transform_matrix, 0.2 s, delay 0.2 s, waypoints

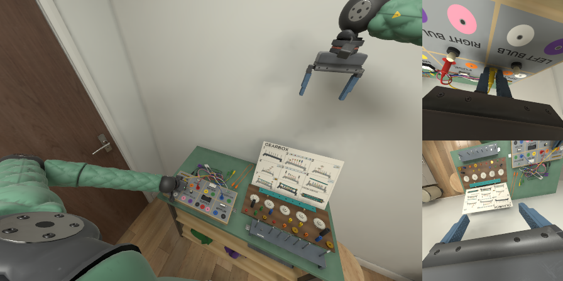R 725 -149 648, 0 0 -100, 0 100 0, 110. L 580 388 44, 63 -3 -78, 5 100 1, 16. Camera 143 34 828, 73 28 -63, 36 -93 0
right matrix: -1.000 0.001 -0.002 0.725 0.001 1.000 -0.003 -0.149 0.002 -0.003 -1.000 0.648; gripper: 0.110
left matrix: -0.778 0.052 0.626 0.580 0.045 0.999 -0.027 0.388 -0.626 0.007 -0.780 0.044; gripper: 0.016

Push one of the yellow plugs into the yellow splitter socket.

right matrix: -1.000 0.001 -0.001 0.725 0.001 1.000 -0.002 -0.150 0.001 -0.002 -1.000 0.647
left matrix: -0.778 0.052 0.626 0.588 0.045 0.999 -0.027 0.387 -0.627 0.007 -0.779 0.072
